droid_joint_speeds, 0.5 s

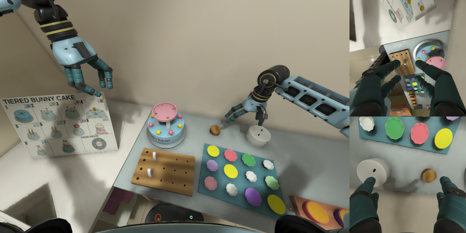R joints 82 66 -80 99 -93 93 130, 481 -331 152, 0 0 -100, 12 99 0, 112, tips 19 -71 128, 19 71 129, -19 71 128, -19 -72 128. L joints 144 47 -126 92 -46 96 10, 443 231 362, -8 -16 -98, 89 -46 0, 29, tips 19 23 131, 19 -22 131, -19 -22 131, -19 23 131. Torso joints 681. Base. Camera 132 -1 579, 66 -1 -75, -1 -100 0

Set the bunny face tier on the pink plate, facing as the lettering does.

[-0.21, 0.26, -0.02, -0.30, 0.00, -0.26, -0.34, 0.00, 0.000, 0.000, 0.000, 0.000, 0.000, 0.000, 0.000, 0.000, 0.000, 0.000, 0.000, 0.000, 0.00, 0.00, 0.00, 0.00, 0.00, 0.00, 0.00, 0.74, 0.000, 0.000, 0.000, 0.000, 0.000, 0.000, 0.000, 0.000, 0.000, 0.000, 0.000, 0.000, 0.000, 0.000, 0.000, 0.000]
